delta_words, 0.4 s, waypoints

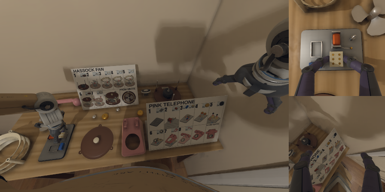R 297 240 206, 40 85 34, 64 0 -77, 126, tips 0 -74 146, 0 74 147. L -498 621 213, -37 93 -5, -13 0 99, 30, tips 0 22 144, 0 -24 145. Base. Camera 1460, 0 77 64, 100 0 0

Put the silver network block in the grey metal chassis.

R near 1t500500500i500500500 L up 1 tipaway 0 open 5t500503500i500498500 B500500500
